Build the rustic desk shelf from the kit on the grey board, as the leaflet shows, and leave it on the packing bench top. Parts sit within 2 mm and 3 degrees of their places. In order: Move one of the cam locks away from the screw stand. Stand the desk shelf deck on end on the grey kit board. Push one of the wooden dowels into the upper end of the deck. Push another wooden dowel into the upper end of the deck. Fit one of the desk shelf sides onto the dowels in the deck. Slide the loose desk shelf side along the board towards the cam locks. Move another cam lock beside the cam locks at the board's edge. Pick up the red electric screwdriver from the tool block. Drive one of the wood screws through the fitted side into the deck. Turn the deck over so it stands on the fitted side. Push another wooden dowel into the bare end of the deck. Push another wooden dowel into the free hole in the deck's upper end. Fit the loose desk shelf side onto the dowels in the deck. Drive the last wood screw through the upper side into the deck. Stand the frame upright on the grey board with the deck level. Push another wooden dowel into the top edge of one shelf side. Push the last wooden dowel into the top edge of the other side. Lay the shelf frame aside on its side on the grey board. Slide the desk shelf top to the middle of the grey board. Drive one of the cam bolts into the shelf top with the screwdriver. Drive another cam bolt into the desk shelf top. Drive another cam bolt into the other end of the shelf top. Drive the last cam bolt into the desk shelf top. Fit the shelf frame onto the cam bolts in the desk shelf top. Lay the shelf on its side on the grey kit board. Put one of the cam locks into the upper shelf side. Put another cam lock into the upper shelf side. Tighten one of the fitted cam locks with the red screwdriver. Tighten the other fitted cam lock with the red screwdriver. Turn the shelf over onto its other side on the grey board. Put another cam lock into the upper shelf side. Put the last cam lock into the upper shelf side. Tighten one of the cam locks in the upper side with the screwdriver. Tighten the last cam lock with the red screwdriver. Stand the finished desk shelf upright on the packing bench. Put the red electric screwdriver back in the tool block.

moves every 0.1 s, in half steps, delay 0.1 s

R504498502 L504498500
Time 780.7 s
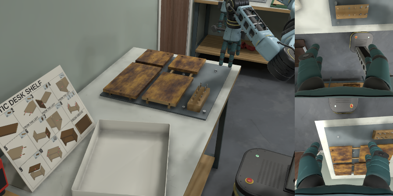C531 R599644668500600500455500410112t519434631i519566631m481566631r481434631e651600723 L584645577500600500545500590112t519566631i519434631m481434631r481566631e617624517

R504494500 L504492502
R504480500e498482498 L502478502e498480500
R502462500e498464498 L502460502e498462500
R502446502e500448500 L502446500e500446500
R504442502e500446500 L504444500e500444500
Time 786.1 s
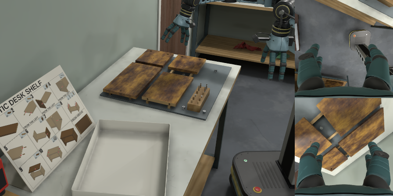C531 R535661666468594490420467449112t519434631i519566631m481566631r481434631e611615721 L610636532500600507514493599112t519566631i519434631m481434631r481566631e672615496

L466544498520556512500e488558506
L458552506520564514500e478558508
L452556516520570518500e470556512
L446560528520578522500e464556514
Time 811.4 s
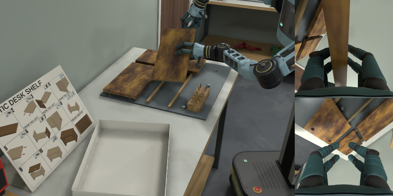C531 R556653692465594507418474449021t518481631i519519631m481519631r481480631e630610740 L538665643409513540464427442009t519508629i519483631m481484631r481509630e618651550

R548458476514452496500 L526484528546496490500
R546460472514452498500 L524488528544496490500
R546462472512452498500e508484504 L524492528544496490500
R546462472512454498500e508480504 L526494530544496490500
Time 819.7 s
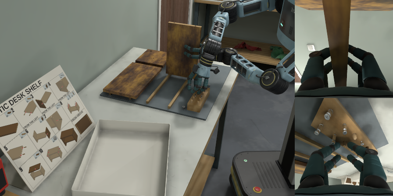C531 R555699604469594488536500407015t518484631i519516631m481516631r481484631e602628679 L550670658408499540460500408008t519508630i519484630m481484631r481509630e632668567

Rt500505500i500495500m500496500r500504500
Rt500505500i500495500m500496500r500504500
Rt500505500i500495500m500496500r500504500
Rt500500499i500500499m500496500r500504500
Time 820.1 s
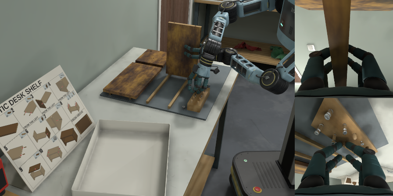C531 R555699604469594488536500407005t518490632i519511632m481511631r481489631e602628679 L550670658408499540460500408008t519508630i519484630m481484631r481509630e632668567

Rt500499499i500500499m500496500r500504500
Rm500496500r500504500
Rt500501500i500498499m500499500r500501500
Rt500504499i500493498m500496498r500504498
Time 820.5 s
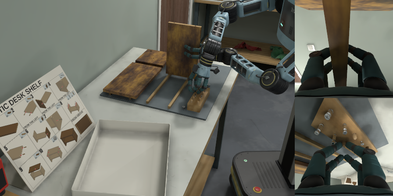C531 R555699604469594488536500407006t518489631i519512631m481507631r481493631e602628679 L550670658408499540460500408008t519508630i519484630m481484631r481509630e632668567

Rt500508497i500488495m500491495r500509495
Ri500488495m500490495r500510495
hold
Rt500507497
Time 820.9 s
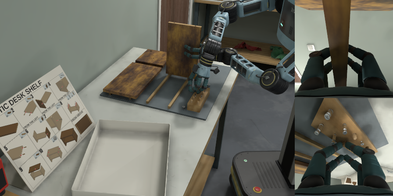C531 R555699604469594488536500407003t518491631i519510631m481506630r481494630e602628679 L550670658408499540460500408008t519508630i519484630m481484631r481509630e632668567

hold
hold
R502488500
R502472500
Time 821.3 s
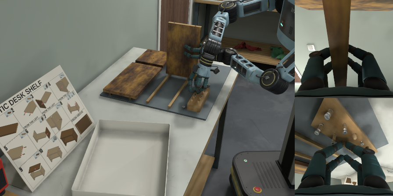C531 R555699604469594488536500407003t518491631i519510631m481506630r481494630e602628679 L550670658408499540460500408008t519508630i519484630m481484631r481509630e632668567

R500446500e494470508
R502422500e492458512
R500396500500504500500e490446508
R502378500500508500500
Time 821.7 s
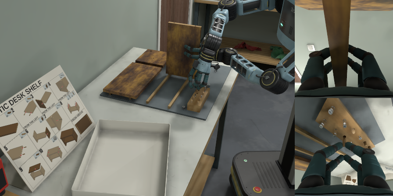C531 R555690604469594487536500407003t518491631i519510631m481506630r481494630e601622681 L550670658408499540460500408008t519508630i519484630m481484631r481509630e632667567

R502368500500516500500
R502364498500520500500 Lt500470479i500548455r500458465
R502364498500524500500
R502362498500526500500
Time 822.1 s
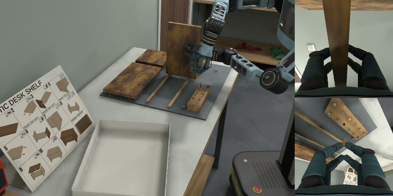C531 R555668604467594490528499404003t518491631i519510631m481506630r481494630e600612681 L550670658408499540460500408008t518508630i519484630m481484631r481509630e632667567

R502362498502526500500e506434478
R502362502502526500500e508428472
R498364508502528500500e512432474
R494370522500528500500e512436482
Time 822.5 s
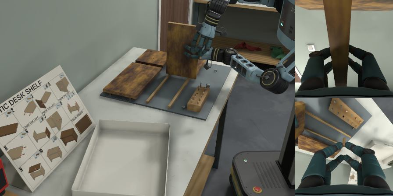C531 R554644605466594496513500401003t518491631i519510631m481506630r481494630e601600677 L550670658408499540460500408008t518509630i519484630m481484630r481509630e632667567

R482386548500530500500e512444504
R471406574500530500500
R459436600500530500500
R453462616500528500500
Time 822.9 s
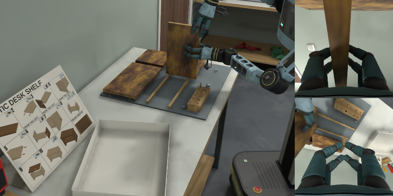C531 R551626613466594501496500400003t518491631i519510631m481506630r481494630e603592680 L550670658408499540460500408008t518509630i519484630m481484630r481509630e632667567

R451484624502526500500
R451496626502524502500
R451500626502522502500
R453500624500522500500
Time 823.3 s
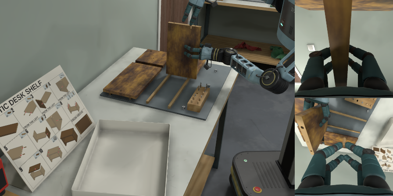C531 R542622634467594506481500402003t518491631i519510631m481506630r481494630e603593692 L550670658408499540460500408008t518509630i519484630m481484630r481509630e632667567

R451500624500522500500e510504556
R451500622502522500500e510498544
R453500618502522502500
R459504606502520500500
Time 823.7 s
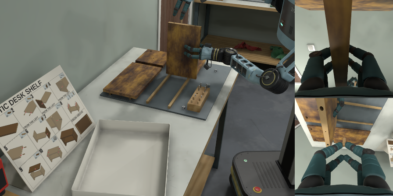C531 R534623656468594510468500405003t518491631i519510631m481506630r481494630e605593701 L550670659408499540460500408008t518509630i519484630m481484630r481509630e632668567

R473518576
R484532542500508500500
R494530516
hold
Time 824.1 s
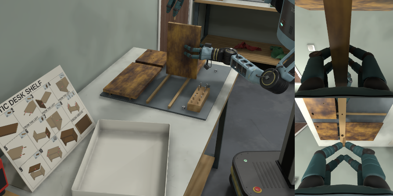C531 R529626669469594513461500408003t518491631i519510631m481506630r481494630e606595705 L550670659408499540460500408008t518509630i519484630m481484630r481509630e632668567

hold
R504500498
hold
hold
hold
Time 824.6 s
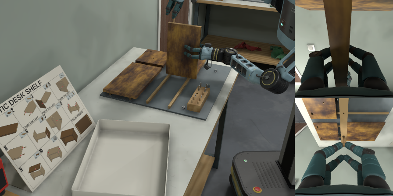C531 R529628669469594513461500408003t518491631i519510631m481506630r481494630e606596705 L550670659408499540460500408008t518509630i519484630m481484630r481509630e632668567

hold
hold
R502498496
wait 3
R504502498
R506504500
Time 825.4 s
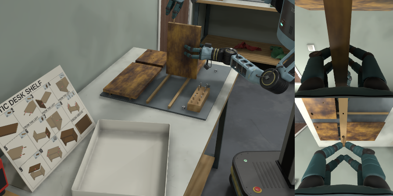C531 R529628669469594513461500408003t518491631i519510631m481506630r481494630e606596705 L550670659408499540460500408008t518509630i519484630m481484630r481509630e632668567

R506508500
R504508500
R504508498
R502508498
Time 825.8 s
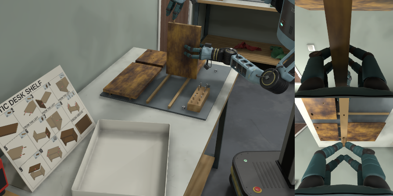C531 R529629669469594513461500408003t518491631i519510631m481506630r481494630e606597706 L550670659408499540460500408008t518509630i519484630m481484630r481509630e632668567

R502506498
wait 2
Rt500505498i500491497m500493497r500507497
Rt500502499i500497499m500498499r500502499
Rt500499500i500501500m500501500r500499500
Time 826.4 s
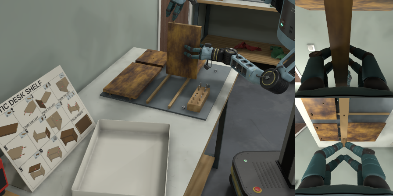C531 R529630669469594513461500408005t518490631i519511631m481507630r481493630e606597706 L550670658408499540460500408008t518509630i519484630m481484630r481509630e632668567

Rt500497500i500503500m500503500r500497500 L502504498
Rt500495500i500505500m500505500r500495500
Rt500491500i500508499m500509500r500490500
Rt501494501i500505500m500509501
hold
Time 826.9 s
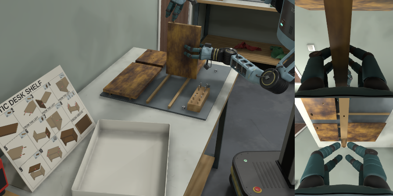C531 R529630669469594513461500408019t518482631i519518631m481515631r481485630e606597706 L550670659408499540460500408008t518509630i519484630m481484630r481509630e632667567

hold
Rr500498501
R502502498
R502516498498500492500m500501500
R502536498494500482500
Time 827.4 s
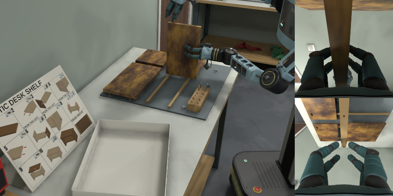C531 R529630669469594513461500408020t519482631i519518631m481518631r481482631e606597706 L550670659408499540460500408008t518509630i519484630m481484630r481509630e632667567

R504564496490500474500
R506584496488500470500
R508592494488500474500
R510588494492500480500
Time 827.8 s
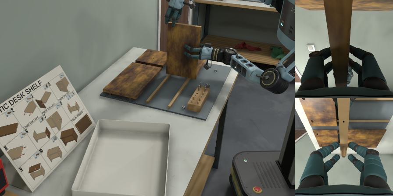C531 R530641668483598507461500408020t519482631i519518631m481518631r481481631e603603703 L550670659408499540460500408008t518509630i519484630m481484630r481509630e632667567

R508568494494500488500
R506546496498500494500
R504532498e500508498
R504530498
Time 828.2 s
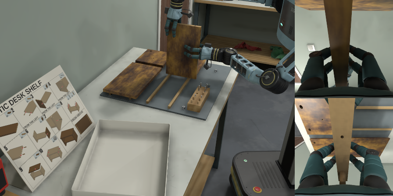C531 R531652668490599504461500408020t519482631i519518631m481518631r481481631e603607702 L550670659408499540460500408008t518509630i519484630m481484630r481509630e632668567

R502536500
R498540502
R498542502
R496542502
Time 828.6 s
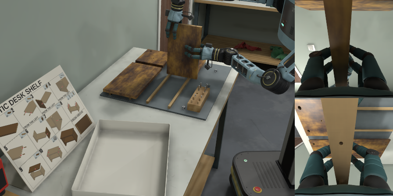C531 R532655667490599504461500408020t519482631i519518631m481518631r481481631e603608702 L551670658408499540460500408008t518509630i519484630m481484630r481509630e632668567

R496542504
R496540504
R496538504
hold
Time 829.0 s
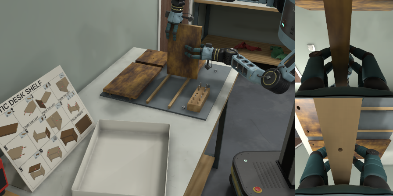C531 R532656667490599504461500408020t519482632i519518631m481518631r481481631e603609702 L551670658408499540460500408008t518509630i519484630m481484630r481509630e632668567

hold
R496510504502500502500t500503499i500496499m500496499r500505499 Lt500470480i500548454r500458465
R498482504504500506500t500507498i500491497m500491497r500510497
R498440502504500510500t500509497i500488496m500488496r500513495
R502400500504500512500
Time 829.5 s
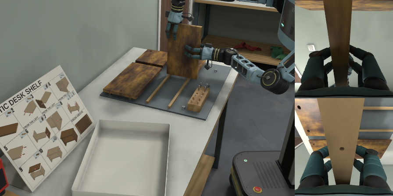C531 R531654667489599505461500408012t519485630i519514630m481514630r481485631e603608703 L550670658408500540460500408008t518509630i519484630m481484630r481509630e632668567

R506368498506500514500t500505498i500493498m500493498r500508497
R512364492506498514500t500503499i500495498m500495498r500505498e506436494
R522386462504492512500t500502500i500497499m500497499r500504499
R531422428502486510500t500501500i500498499m500498499r500502499
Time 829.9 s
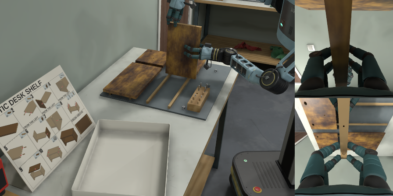C531 R532633666481598508462500408009t519487630i519512629m481511629r481488629e604598703 L550670658408499540460500408008t518509630i519484630m481484630r481509630e632667567

R541468400502480508500t500497501i500504502m500505502r500496502
R545494384502476506500
R539504398500478504500
R525504434
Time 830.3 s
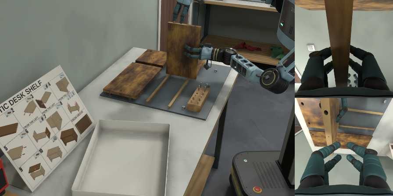C531 R538629649476597506474500403015t519484631i519515631m481515631r481485631e603596698 L550670658408500540460500408008t518509630i519484630m481484630r481509630e632667567

Rr500499500
R504502494
hold
R502498500500500500500 L502498500
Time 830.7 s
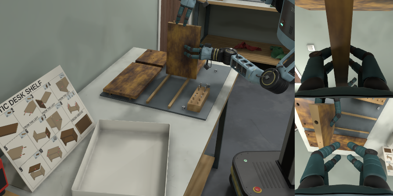C531 R540629645475597505476499403015t519484631i519516631m481516631r481484631e603597697 L550670658408500540460500408008t518509630i519484630m481484630r481509630e632667567

hold
hold
hold
hold
R510500486500498502500
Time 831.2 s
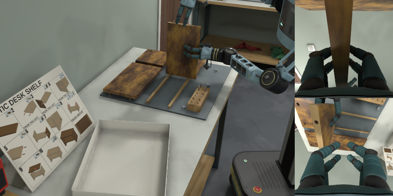C531 R540629645476597505476499403015t519484631i519516631m481516631r481484631e603596696 L550670659408500540460499408008t518509630i519484630m481484630r481509630e632667567

R516502470500494502500
R522504458500492502500
R524504450500490502500
R531504428500484502500
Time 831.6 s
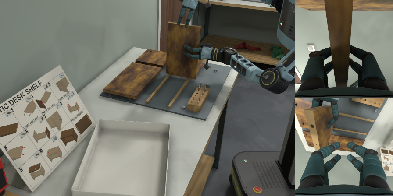C531 R542629639474597504480499402015t519484631i519516631m481516631r481484631e603597695 L550670659408500540460499408008t518509630i519484630m481484630r481509630e632667567

R539504404500480504500
R545508386500474504500
R549512380500472504500e497498434
R549528384500470504500
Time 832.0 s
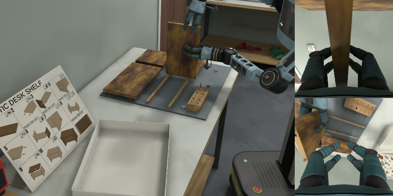C531 R548631622472596501493499400015t519484631i519516631m481516631r481484631e602597685 L550670659408500540460500408008t518509630i519484630m481484630r481509630e632667567

R549548392500470504500
R545574412500470504500
R539596434500470506500
R532614458498470506500
